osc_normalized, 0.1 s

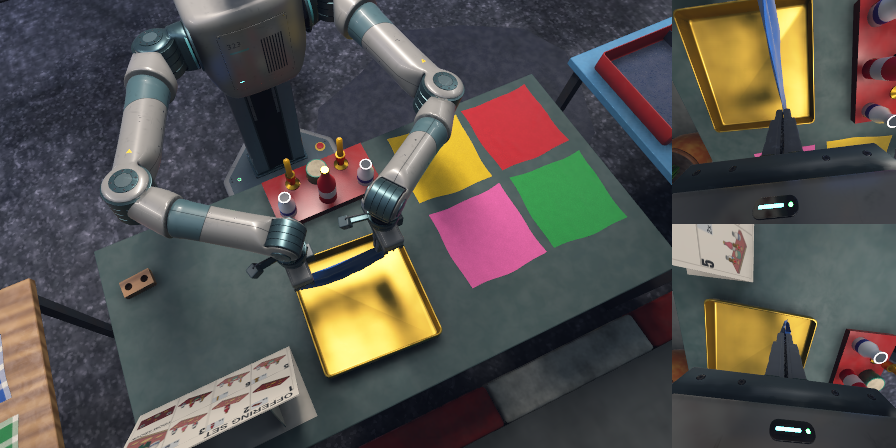R 705 -134 193, 0 0 -100, -100 3 0, 2. L 712 78 194, 0 0 -100, -100 4 0, 2. Base. Camera 1060 -147 1274, -38 13 -92, 41 91 -4

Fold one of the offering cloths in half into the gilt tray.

[-0.001, -0.004, 0.000, 0.000, 0.000, 0.000, 0.95, -0.001, -0.005, 0.001, 0.000, 0.000, 0.000, 0.95, -0.001, -0.002, 0.000]
